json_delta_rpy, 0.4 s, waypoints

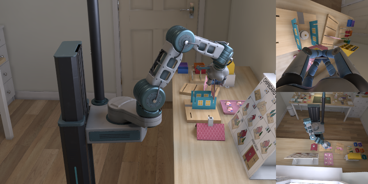R 540 214 169, 6 64 -76, 76 47 45, 3, tips 0 -11 156, 11 0 156, 0 11 156, -11 0 156. Base. Camera 109 -1387 856, 2 91 -42, 100 -3 -2

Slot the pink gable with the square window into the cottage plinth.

{"arm": {"position": {"x": 0.2, "y": 0.1, "z": -10.4}, "grip": 0.00, "thumb": {"thumb_x": 0.0, "thumb_y": 20.5, "thumb_z": -13.4}, "index": {"index_x": -31.1, "index_y": 0.0, "index_z": -23.5}, "middle": {"middle_x": 0.0, "middle_y": -31.7, "middle_z": -24.0}, "ring": {"ring_x": 30.8, "ring_y": 0.0, "ring_z": -21.9}}}
